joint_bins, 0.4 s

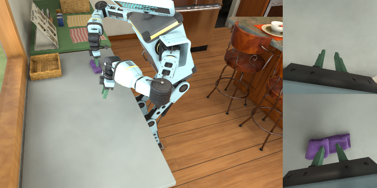R joints 119 50 -110 121 -98 72 -112, 417 -213 840, -1 3 -100, -7 100 3, 37. L joints 112 62 -85 128 75 -86 64, 454 266 940, 26 0 -97, 3 100 1, 30. Torso joints 410. Base. Camera 596 1180 1741, -28 -70 -65, -94 33 5

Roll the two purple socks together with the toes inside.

136 140 138 131 145 132 115 118 128 128 128 128 128 128 128 69 128 128 128 128
